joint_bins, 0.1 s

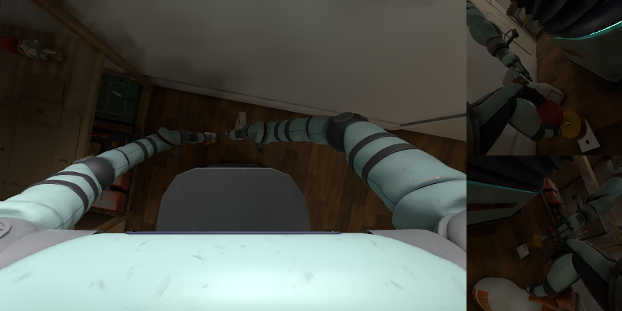R joints 61 19 -105 56 -42 -5 73, 376 -12 214, 22 0 -98, -11 99 -2, 48, tips 13 9 105, 18 70 105, 3 70 105. L joints 37 29 -62 49 -51 28 39, 353 147 190, 8 -10 -99, -12 99 -11, 44, tips 13 -11 104, 18 -68 105, 4 -68 105. Torso joints 23. Base. Head 0 62. Camera 285 1 1035, -1 0 -100, 0 -100 0

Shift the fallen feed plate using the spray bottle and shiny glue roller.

130 127 125 128 130 128 129 153 128 128 128 128 128 128 128 128 128 128 128 128 128 128 128 128 90 128 128 128 128 128 128 128 128 128 128 128 128 128 128 128
